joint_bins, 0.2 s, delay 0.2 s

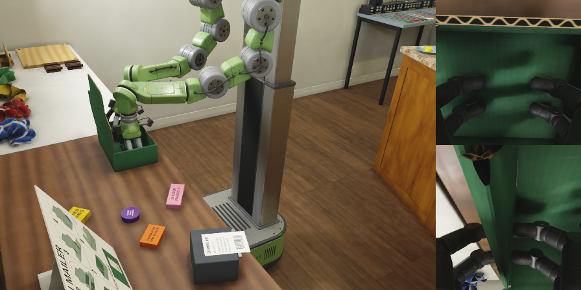R joints -17 -23 66 53 14 -83 -45, 555 -91 31, 45 -2 -89, 4 100 0, 12, tips 18 -15 127, 18 13 126, -18 10 126, -18 -15 128. L joints -16 1 52 39 37 -112 -40, 527 64 3, 1 -1 -100, 5 100 -1, 50, tips 18 32 132, 18 -34 132, -18 -36 132, -18 35 132. Torso joints 731. Base. Camera 912 1332 800, -45 -74 -50, -87 50 3

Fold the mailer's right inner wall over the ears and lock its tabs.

124 116 119 142 102 160 132 0 128 128 129 128 128 128 128 128 128 128 128 128 128 128 128 128 128 128 128 125 128 128 128 128 129 127 128 129 128 128 127 128 128 128 128 128
